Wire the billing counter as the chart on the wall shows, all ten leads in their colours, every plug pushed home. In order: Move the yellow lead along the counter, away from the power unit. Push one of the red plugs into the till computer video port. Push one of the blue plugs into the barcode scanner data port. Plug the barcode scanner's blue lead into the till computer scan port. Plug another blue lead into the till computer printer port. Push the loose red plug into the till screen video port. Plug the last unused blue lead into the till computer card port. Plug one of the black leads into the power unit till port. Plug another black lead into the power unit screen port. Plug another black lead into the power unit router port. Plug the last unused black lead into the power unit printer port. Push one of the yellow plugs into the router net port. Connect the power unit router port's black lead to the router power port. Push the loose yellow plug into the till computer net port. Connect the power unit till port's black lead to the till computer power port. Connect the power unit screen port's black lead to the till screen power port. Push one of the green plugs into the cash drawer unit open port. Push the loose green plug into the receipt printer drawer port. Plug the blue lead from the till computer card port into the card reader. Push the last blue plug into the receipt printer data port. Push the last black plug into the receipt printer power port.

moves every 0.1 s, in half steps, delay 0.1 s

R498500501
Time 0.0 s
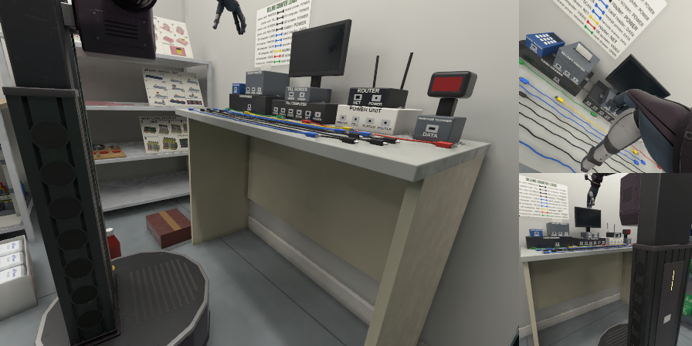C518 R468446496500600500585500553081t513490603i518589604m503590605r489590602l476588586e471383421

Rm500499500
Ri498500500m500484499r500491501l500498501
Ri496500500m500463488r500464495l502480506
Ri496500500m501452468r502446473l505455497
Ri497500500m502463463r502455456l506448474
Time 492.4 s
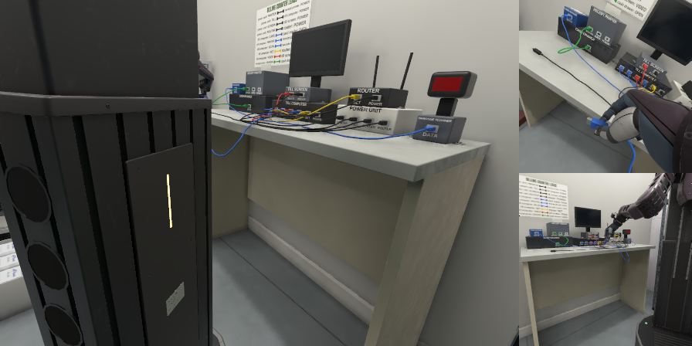C518 R448503466483597519578501563000t515531605i515549606m506537553r491536547l481535543e375465422

R501462497e503456496
R499470498e503464496
R499478498e502474499
R499486498e501488502
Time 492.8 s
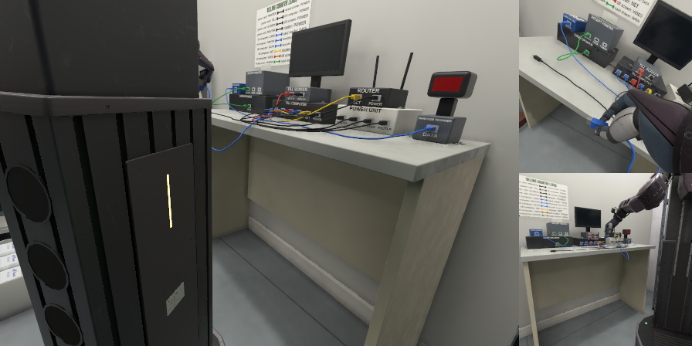C518 R449497466483597519578501563000t515531605i515549606m506537553r491536547l481535543e376456421

Re501494502
hold
hold
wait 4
B505496499
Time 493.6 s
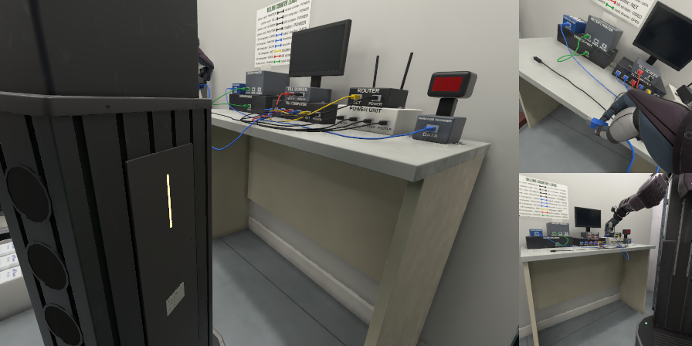C518 R449495466483597519578501563000t515531605i515549606m506537553r491536547l481535543e376455421

B513488497
B522480495
B529472494
B536466492
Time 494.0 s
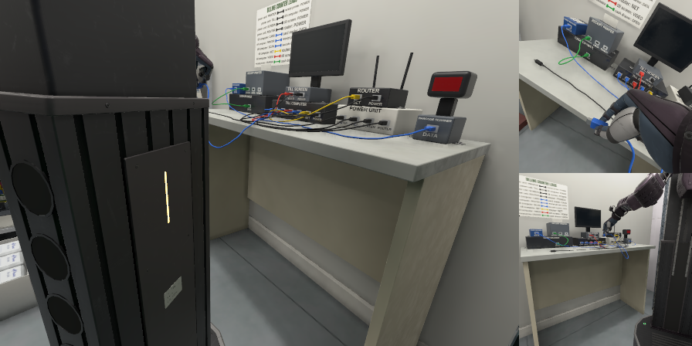C518 R446495472483597520578501562000t515531605i515549606m506537553r491536547l481535543e371455432

B542460490
R498500501 B546457490
B547456490
B548455489
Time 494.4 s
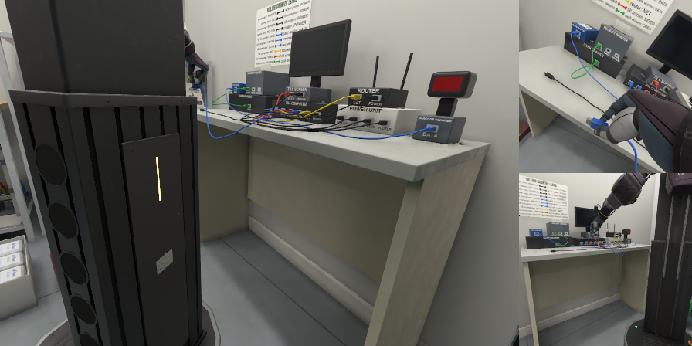C518 R439495492484597520580501560000t515531605i515549606m506537553r491536547l481535543e364455450

B545457489
B542460491
B538465492
B531471493
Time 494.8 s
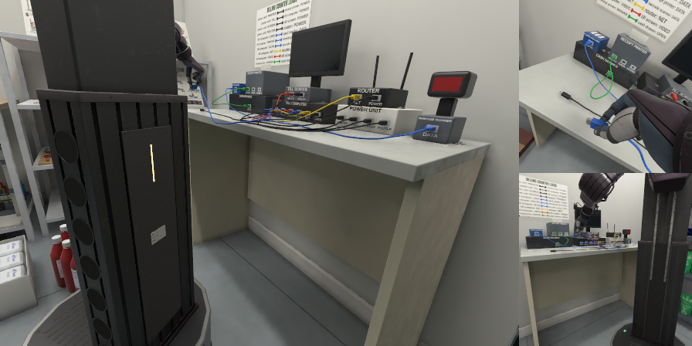C518 R430496516485597520582501558000t515531605i515549606m506537553r491536547l481535543e354455476

B524478494
B515486497
hold
hold
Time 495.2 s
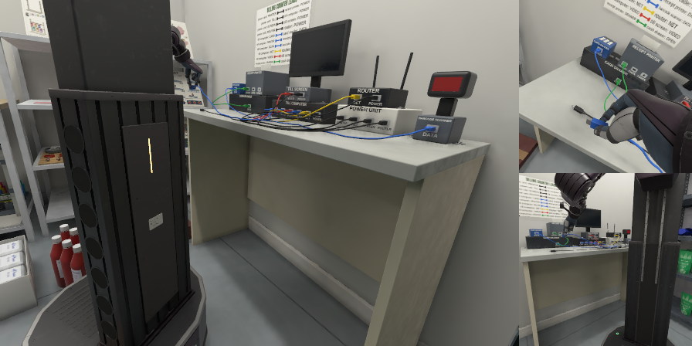C518 R425496529485597520583501556000t514531605i515549606m506537553r491536547l481535543e349455490

hold
hold
hold
hold
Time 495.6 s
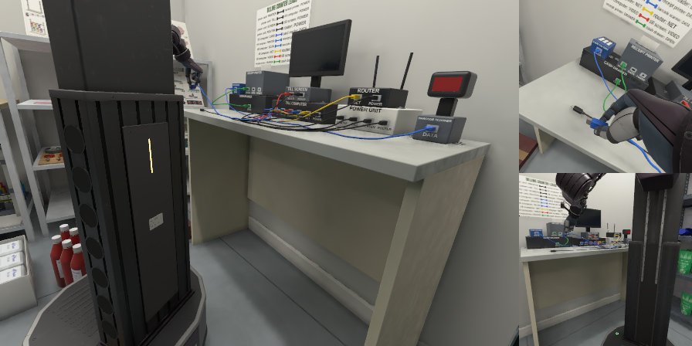C518 R426495528485597521583501556000t514531605i515549606m506537553r491536547l481535543e349455490

hold
hold
hold
hold
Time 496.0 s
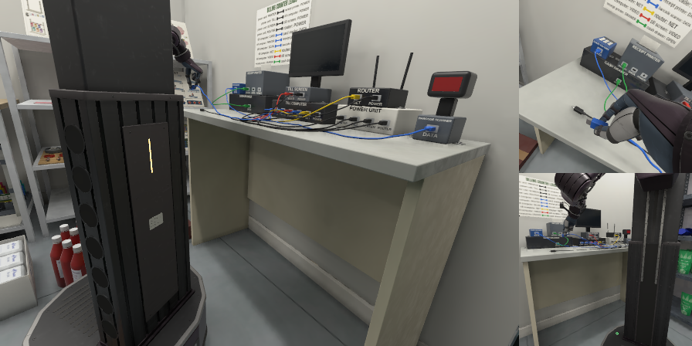C518 R426495528485597521583501556000t514531605i515549606m506537553r491536547l481535543e349455490

hold
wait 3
R507496506503502501500
R518492516505504502500
R536484530508508503500
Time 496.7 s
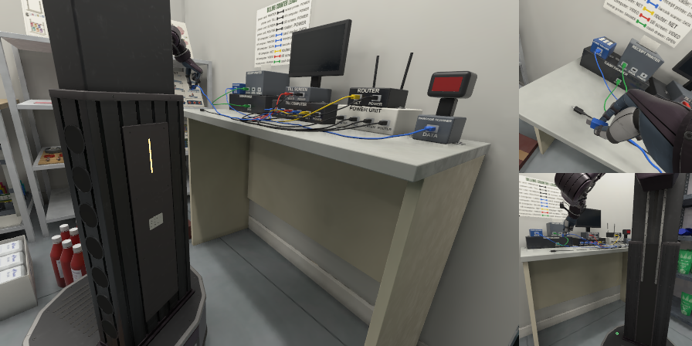C518 R426495529485597521583501556000t514531605i515549606m506537553r491536547l481535543e350455491

R548478542509512505500
R556476549511514506500
R559476550512516507500
R558476548513516505500
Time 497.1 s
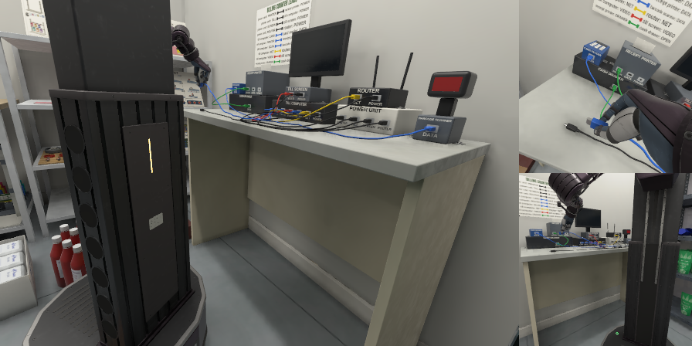C518 R436491538484594529587500549000t514531605i515549606m506537553r491536547l481535543e360453502

R558478544511518504500
R558482539510518502500
R559484536508520503500
R558490530506520504500
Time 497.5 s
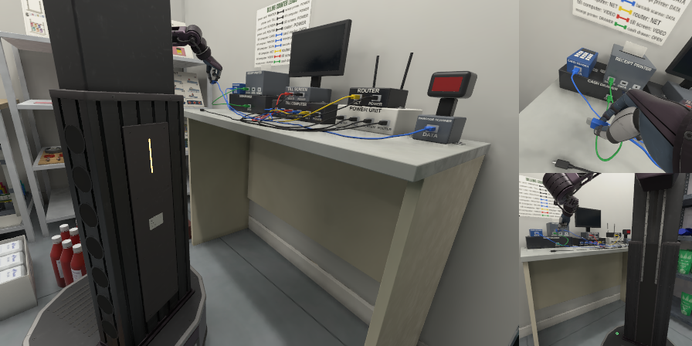C518 R448488547485591538592500538000t514531605i515549606m506537553r491536547l481535543e369450511

R558498519503520507500
R559514499501520511500
R560528481499522516500
R563540469496522520500
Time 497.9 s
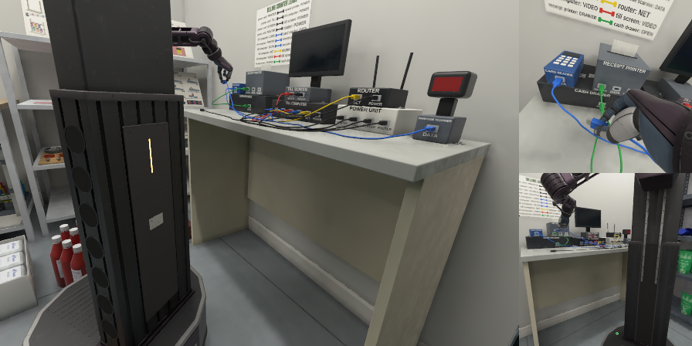C518 R459489550484590541597505525000t514531605i515549606m506537553r491536547l481535543e380447516

R563544464494522520500e575486523
R560544463491522519500
R556544465493520519500
R545546474495516513500e561520489
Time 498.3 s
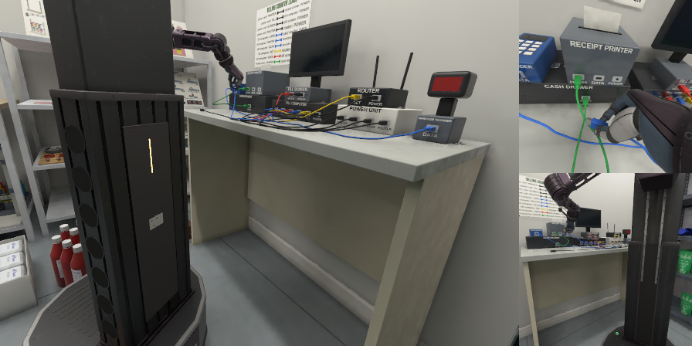C518 R472498544478589540597520510000t515531605i515549606m506537553r491536547l481535543e394445520

R536550483498510510500e544562457
R525556488497506504500e532582436
R518558492e527576434
R509546496e520550453
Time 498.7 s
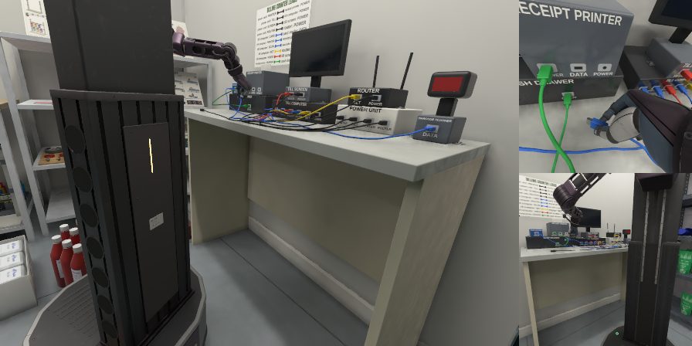C518 R478507542475588540597526504000t515531605i515549606m506537553r491536547l481535543e400454513

R505530497500500500500e515530471
R502514499e509516482
R500506500e507512486
hold
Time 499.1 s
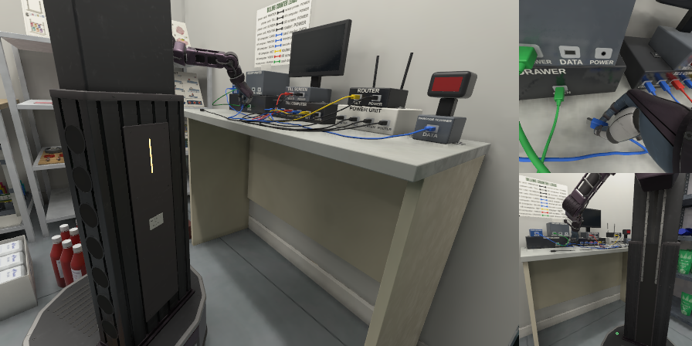C518 R480514541475588540596526503000t515531605i515549606m506537553r491536547l481535543e404462505

hold
hold
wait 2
R496498497
hold
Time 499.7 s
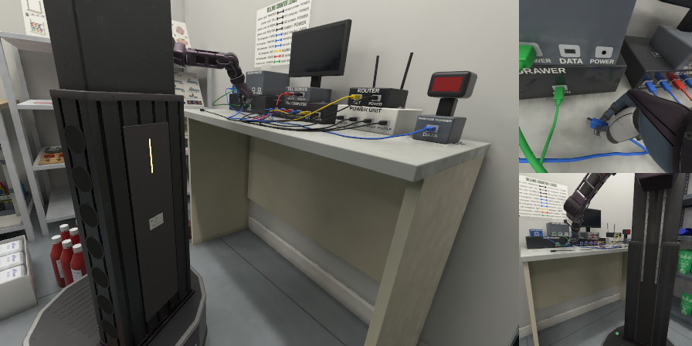C518 R480514541475588540597526503000t515531605i515549606m506537553r491536547l481535543e404462505

hold
R497498499
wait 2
R496502506
R495506513e505506491
R496512524e508512485
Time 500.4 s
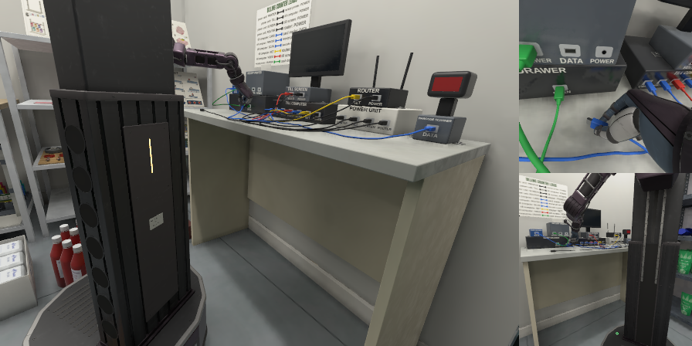C518 R480514541475588540597526503000t515531605i515549606m506537553r491536547l481535543e403462505

R495516527e511516482
R496518524i502484493e512512483
R495520513e510510484
R496516506e508510485
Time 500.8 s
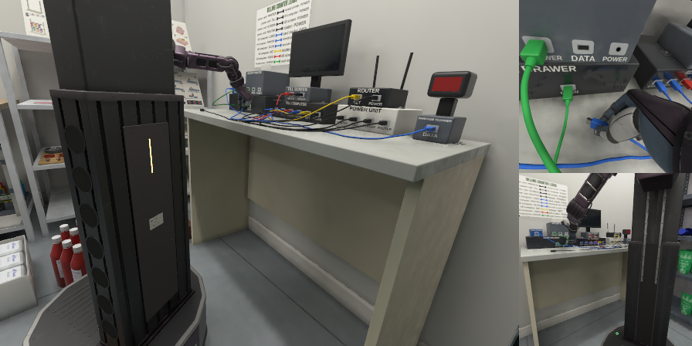C518 R479518547475588540597526503000t514531605i517548606m506537553r491536547l481535543e406465501

R496510502e508510485
R497504499
hold
Rt505516494i497485493
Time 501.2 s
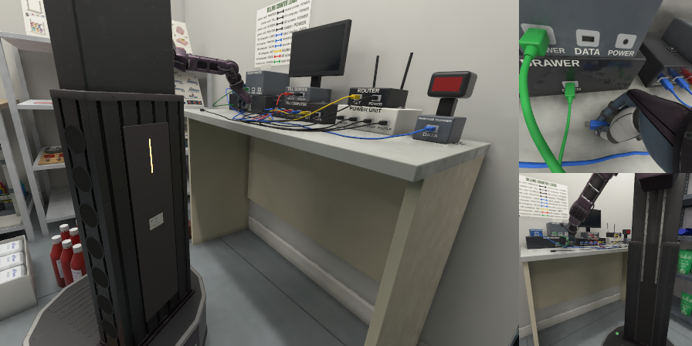C518 R479520547475588540597526503000t513531605i519547605m506537553r491536547l481535543e407466499

hold
hold
Rt505516494i502487494
Rt501509497i501493497
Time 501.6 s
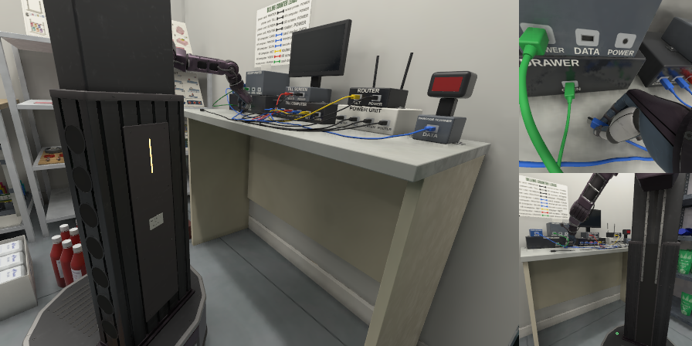C518 R479520547475588540597526503000t515530605i513547605m506537553r491536547l481535543e407466499

Rt498501500i500499500e504504494
Rt498498500i500502500
Rt499496500i500504500
Rt499490499i500509500m500500502r500500501l500500501
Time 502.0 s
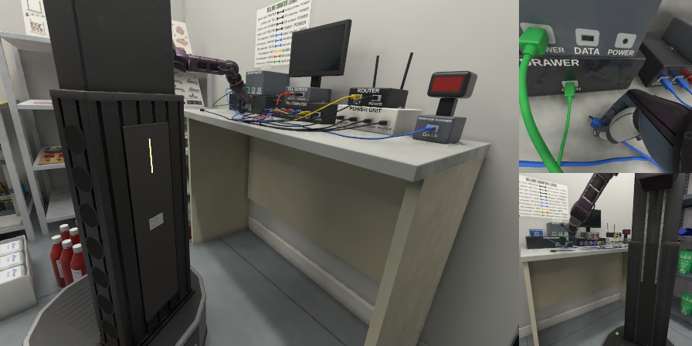C518 R479520547475588540597526503002t515529606i513549605m506537553r491536547l481535543e407467499

Rt498488499i499513500l500499503
Rt498492499i499508500m500499506r500498505l501497504
Ri499507501m500500505r500499503l500499503
Ri499505501m500500505r500498504
